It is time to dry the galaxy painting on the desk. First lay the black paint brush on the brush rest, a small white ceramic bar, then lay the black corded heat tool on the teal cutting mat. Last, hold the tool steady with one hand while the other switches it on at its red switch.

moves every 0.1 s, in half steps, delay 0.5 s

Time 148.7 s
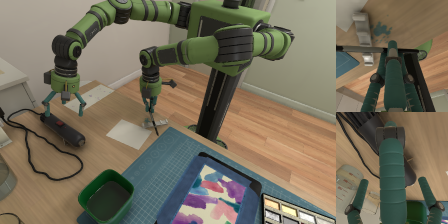C540 R415616376478595477553531579102e455545451 L491627400500600500426500568013e542541362

L500518500
L500526500
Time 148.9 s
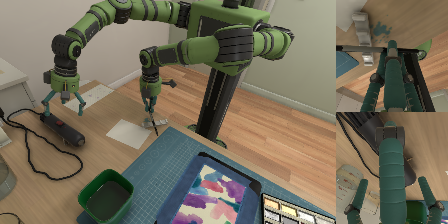C540 R415616376478595477553531579102e455545451 L491627400500600500427500568013e542541362

L500528500500498500500
L499526498
L498520501
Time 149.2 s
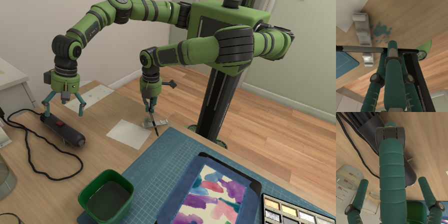C540 R415616376478595477553531579102e455545451 L491627400500600500427500568013e542542362

L500516500
L500510500
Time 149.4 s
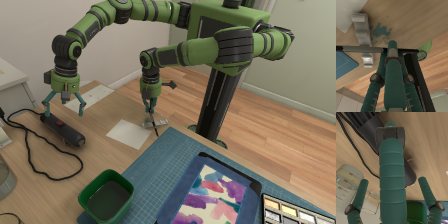C540 R415616376478595477553531579102e455545451 L491628400500600500427500568013e542542362

hold
L500502500
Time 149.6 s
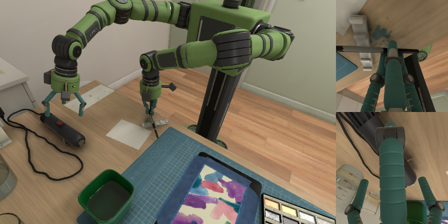C540 R415616376478595477553531579102e455545451 L491631400500600500426500568013e542544362

L500502500
hold
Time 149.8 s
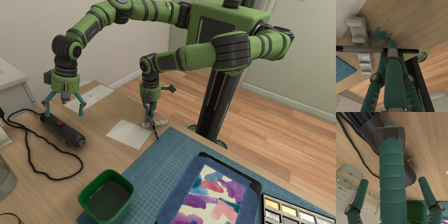C540 R415616376478595477553531579102e455545451 L491633400500600500426500567013e541545362

hold
R499504498500500500497 L500502500500500500525
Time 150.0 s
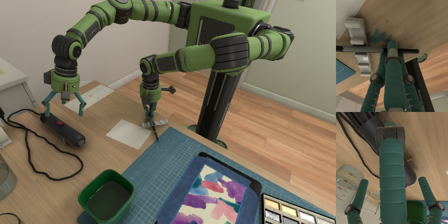C540 R415616376478595477553531579102e455545451 L491634400500600500426500567013e541546362

R498510497
R496520495 L500500500
R495528494 L500494500
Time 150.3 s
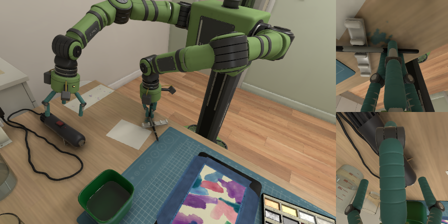C540 R415616376478595477553531579102e455545451 L491634400500600500426500567013e541546363

R492534493 L500480500
R491534492 L500462497
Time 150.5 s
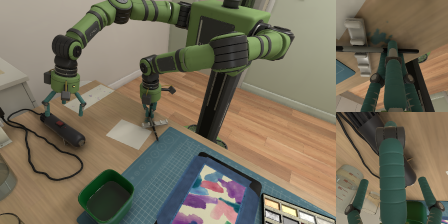C540 R415616376478595477553531579102e455545451 L491634400500600500426500567014e541546363

R491536492 L503442488502500503500
R493534491 L507428474505502503500
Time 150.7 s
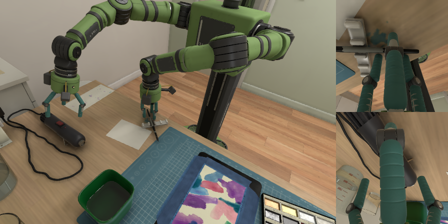C540 R414617376478595477553531579099e455546451 L491634400500600500426500567038e541546363

R493534491 L517426448509504508500
R493532491 L525430425514504512500
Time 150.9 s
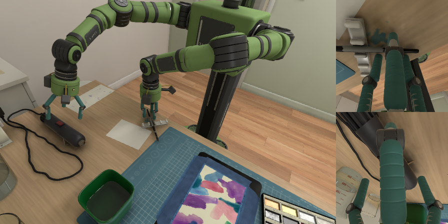C540 R414620375478595477553531579099e456547450 L491634400500600500426500567038e541546363

R494530492 L531436407517506515500
R495526494 L533438397518506516500e616486431
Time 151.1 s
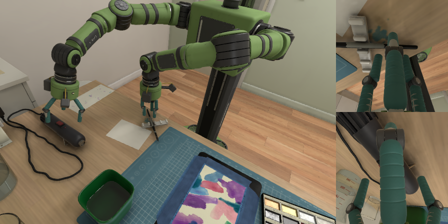C540 R413623375479595477553531579099e456550448 L491630400500600500426500567038e541544362

R496522495 L535440396518506516500
R495516497 L535440396518506516500
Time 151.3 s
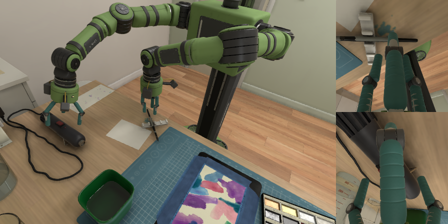C540 R412626374479595477553531579099e457553446 L491623397498600502426498568038e544541360

R496512498 L535440396518506516500
R499508498 L534440394518506516500
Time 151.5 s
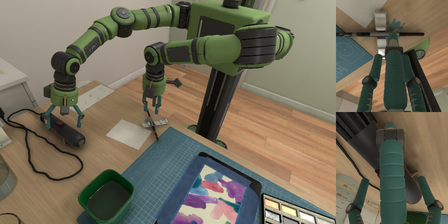C540 R411629373479595477553531579099e459556444 L494617390494600506427492568038e551538354

R499504498 L534440394518506516500
L534438394518506516500
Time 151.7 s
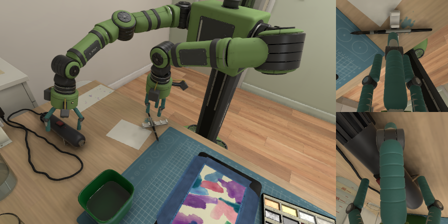C540 R411632373479595477553531579099e460558443 L496612381489599512430484569038e561537348

L535438396518506516500e559506491
L535438396518506516500
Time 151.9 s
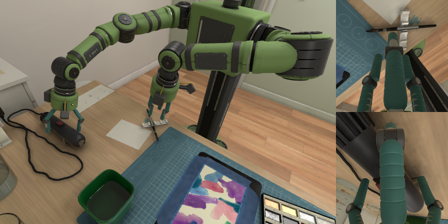C540 R411633373479595477553531579099e461560442 L500606372484597518432477569038e572537343

L534438394516508518500
L535440396516508518500
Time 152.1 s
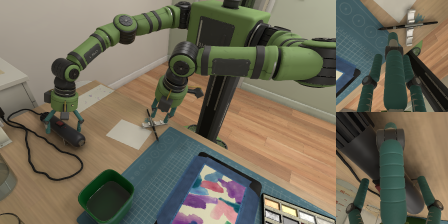C540 R411634372478595477553531579099e461561441 L503601362480595523434469569038e581538340

L533442400515506516500
L531446407516506513500
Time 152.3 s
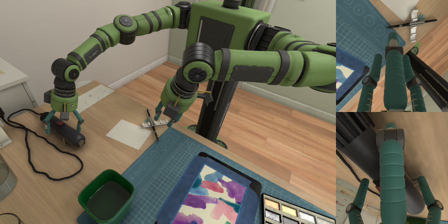C540 R411634372478595477553531579099e462561441 L505595353475592529437462568038e588540338

L523458429511504511500
L516472452509504508500
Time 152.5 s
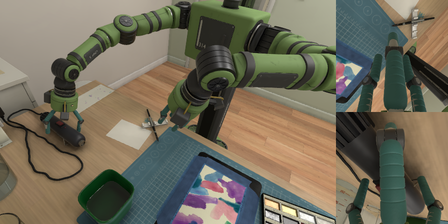C540 R411634372478595477553531579099e462561441 L509590343471589535441455567038e593540338

L507486477
hold
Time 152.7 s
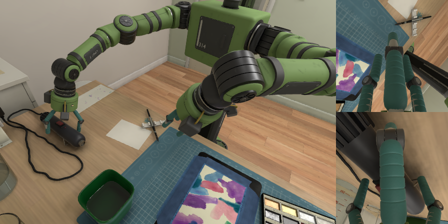C540 R411634372478595477553531579099e462561441 L512584334467586540445448566038e595541337

hold
hold
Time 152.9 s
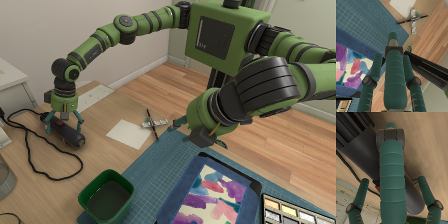C540 R411634372478595477553531579099e462561441 L514580328465583544448444564038e594542337

R500500500500500500460 L500500500500500500462
R500500500500500500460
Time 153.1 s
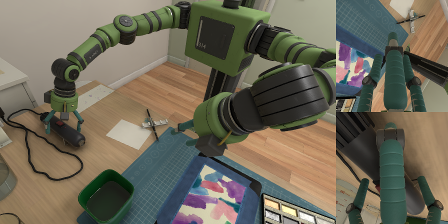C540 R411634372478595477553531579099e462561441 L515578322463580547450440563038e592542337

R500500500500500500460
R500500500500500500460
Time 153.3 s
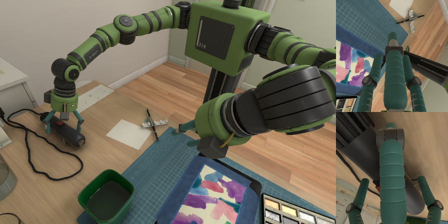C540 R410634372478595477553531579099e462561441 L516577321463580548451439563038e591542337

R500502500500500500490
R500502500500500500490
R500502500500500500490
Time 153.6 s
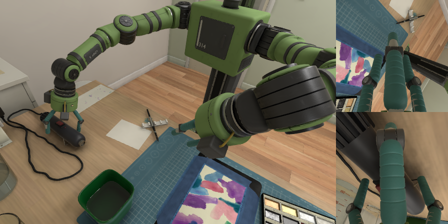C540 R411634372478595477553531579097e462561441 L516577321463580548451440563038e591542337

hold
R500500500
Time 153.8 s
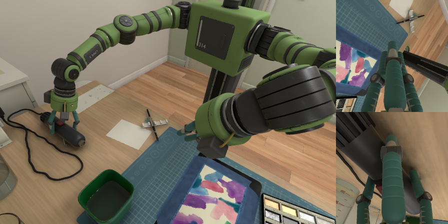C540 R411633372478595477553531579067e462561441 L516577321463580548451439563001e591542337

R500494500
R500484500
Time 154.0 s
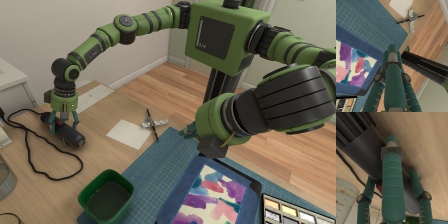C540 R411633372478595477553531579067e462561441 L516577321463580548451439563002e591542337

R500462500
R500444500
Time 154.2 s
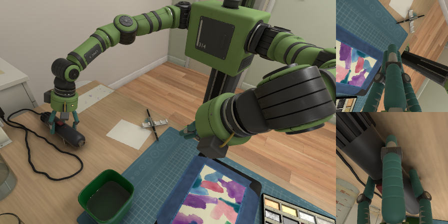C540 R411633372478595477552531579067e462561441 L516577321463580548451439563002e591542337

R500444500
R501458502
R500476500
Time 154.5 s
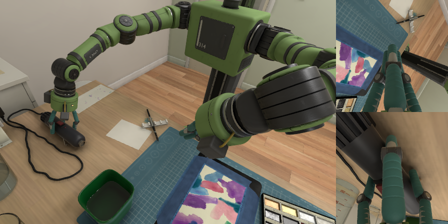C540 R411633372478595477553531579067e462561441 L516577321463580548451439563002e591542337

hold
hold
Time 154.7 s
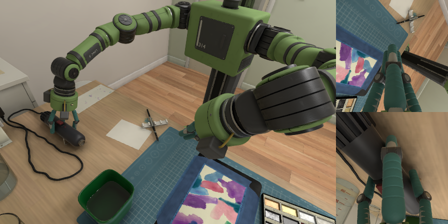C540 R411632372478595477553531579067e461560441 L516577321463580548451439563002e591542337

hold
hold
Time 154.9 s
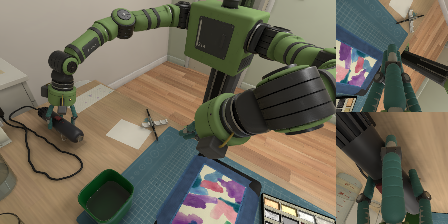C540 R411627372478595477553531579067e460556443 L516577321463580548451439563002e591542337

R510498497500498500500
R525498493500496500500
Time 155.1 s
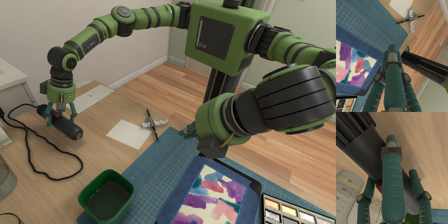C540 R411624372478595477552531579067e459554443 L516577321463580548451439563002e591542337

R553498483500492500500
R580496475500488500500
R600494469500486500500e501460502 L501500502
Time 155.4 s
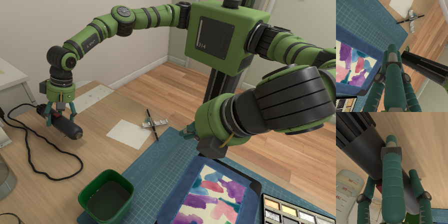C540 R411624372478595477553531579067e459554443 L516577321463580548451439563002e591542337

R608494466499484498500e506462495
R612496465499484498500
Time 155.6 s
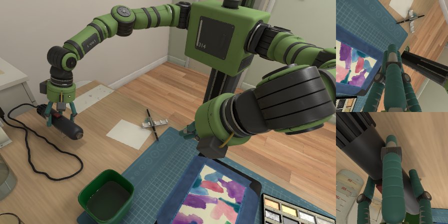C540 R411624372478595477552531579067e459554443 L516577321463580548451439563002e591542337

R612498465499484498500
R614498464500484500500
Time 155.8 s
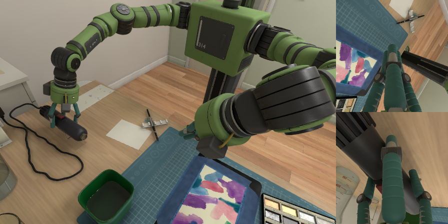C540 R416624370479595477550531581067e459553444 L516577321463580548451439563002e591542337

R612496465500484500500
R612496465500482500500
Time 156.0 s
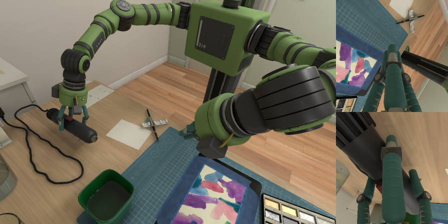C540 R425623367480595476547531583067e459550445 L516577321463580548451439563002e591542337

R612496465499482498500
R612498465499482498500
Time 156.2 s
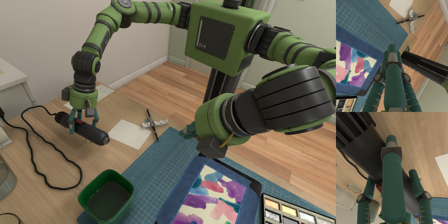C540 R435623364482595475543531585067e460546444 L516577321463580548451439563002e591542337

R612496465499484498500
R612496465500484500500e548488454
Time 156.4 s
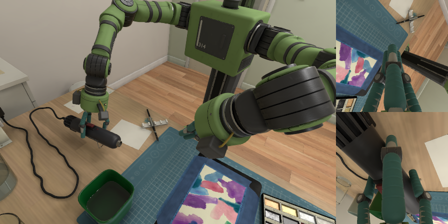C540 R445623361483595474538531587067e461544442 L516577321463580548451439563002e591542337

R612496465500484500500
R612496465500482500500
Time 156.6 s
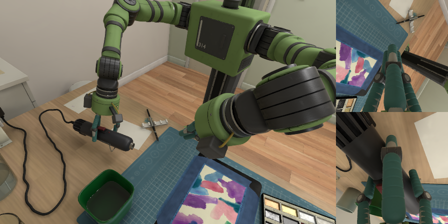C540 R452623359483595473535531588067e464543439 L516577321463580548451439563002e591542337

R612496465499482498500
R609498467499484498500
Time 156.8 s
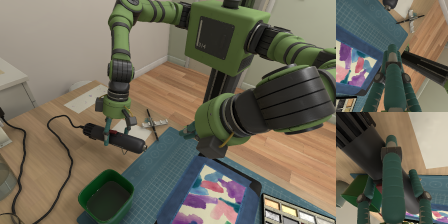C540 R465623355486595472529531590067e466542436 L516577321463580548451439563002e591542337

R602502468500486500500
R580514475498488501500
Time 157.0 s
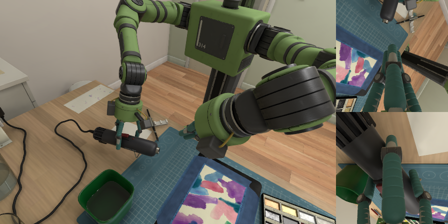C540 R475623351487595472525531592067e470542432 L516577321463580548451439563002e591542337

R556526481
R529538492497494500500
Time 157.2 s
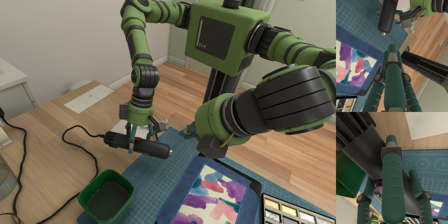C540 R485623348488595471520531593067e475541428 L516577321463580548451439563002e591542337

R513542497e502540493
R501536502e495538497
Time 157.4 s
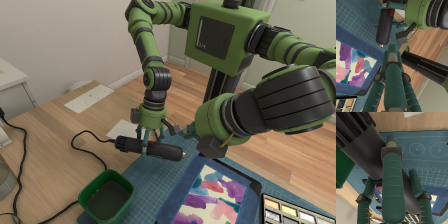C540 R494623345490595471516531594067e480541425 L516577321463580548451439563002e591542337

R500528500
R497516500500500500500
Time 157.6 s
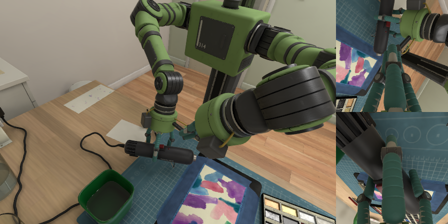C540 R501624343491595470513531594067e485543421 L516577321463580548451439563002e591542337

R500508500
hold
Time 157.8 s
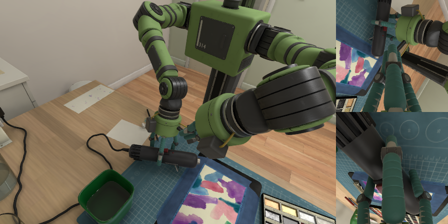C540 R504628342491595470511531594067e487545420 L516577321463580548451439563002e591542337

R501502502
hold
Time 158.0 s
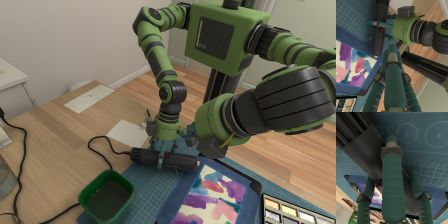C540 R504631342491595470511531594067e486549420 L516577321463580548451439563002e591542337

hold
R500504500502500499536
